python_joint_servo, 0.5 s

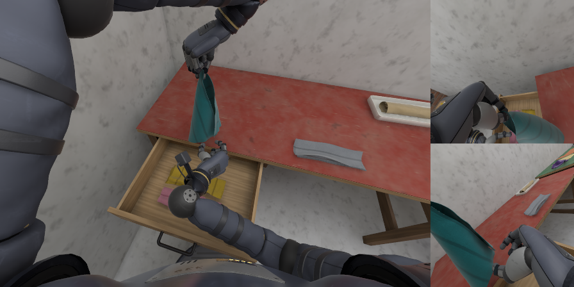R joints 10 -2 -64 110 -66 -100 141, 454 16 958, 89 23 -39, 25 -97 0, 18, tips 15 23 124, 16 70 125, 6 43 74, -10 40 66, -21 39 60. L joints 121 -9 -124 56 117 -116 150, 552 44 1152, 0 7 -100, 19 -98 -7, 0, tips 13 -39 125, 17 -50 125, 6 -45 62, -10 -43 56, -22 -42 51. Torso joints 723. Base. Head 0 54. Camera 123 0 1426, 58 0 -81, 0 -100 0
right.servo_j([0.180, -0.043, -1.118, 1.912, -1.146, -1.752, 2.466])
right.gripper.move(0.018)
right.move_thumb(0.015, 0.023, 0.124)
right.move_index(0.016, 0.070, 0.125)
right.move_middle(0.006, 0.043, 0.074)
right.move_ring(-0.010, 0.040, 0.066)
right.move_little(-0.021, 0.039, 0.060)
left.servo_j([2.103, -0.160, -2.165, 0.981, 2.036, -2.018, 2.615])
left.gripper.move(0.000)
left.move_thumb(0.013, -0.039, 0.125)
left.move_index(0.017, -0.050, 0.125)
left.move_middle(0.006, -0.045, 0.062)
left.move_ring(-0.010, -0.043, 0.056)
left.move_little(-0.022, -0.042, 0.051)
torso.move(0.723)
base.move(0.000, 0.000, 0.000)
head.move(0.001, 0.948)

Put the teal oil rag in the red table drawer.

right.servo_j([0.236, -0.026, -1.097, 1.888, -1.088, -1.754, 2.481])
right.gripper.move(0.011)
right.move_thumb(0.015, 0.029, 0.124)
right.move_index(0.016, 0.067, 0.125)
right.move_ring(-0.010, 0.040, 0.067)
right.move_little(-0.021, 0.040, 0.059)
left.servo_j([2.104, -0.159, -2.164, 0.983, 2.036, -2.019, 2.615])
left.move_thumb(0.018, -0.068, 0.113)
left.move_index(0.022, -0.023, 0.111)
left.move_middle(0.006, -0.044, 0.063)
left.move_little(-0.021, -0.041, 0.051)
head.move(-0.001, 0.948)
